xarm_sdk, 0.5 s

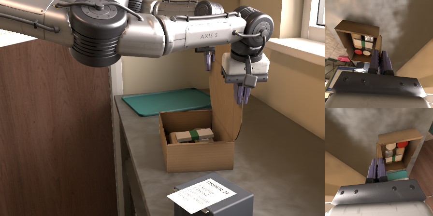R 635 82 214, -9 24 -97, -93 -36 0, 2. L 512 403 213, 9 -24 -97, 93 36 0, 8. Base. Camera 704 -791 466, -27 91 -31, 96 28 -2
right.set_servo_cartesian([635.5, 82.0, 213.8, 179.9, 14.8, -68.7])
right.set_gripper_position(18)
left.set_servo_cartesian([512.2, 402.7, 213.4, 179.9, 15.0, 110.8])
left.set_gripper_position(70)
base.move(0.0, 0.0, 0.0)

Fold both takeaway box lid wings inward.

right.set_servo_cartesian([630.2, 81.0, 213.8, 180.2, 15.2, -75.1])
right.set_gripper_position(0)
left.set_servo_cartesian([507.5, 399.5, 213.4, 179.9, 15.0, 116.9])
left.set_gripper_position(2)
base.move(0.1, -0.1, 0.0)
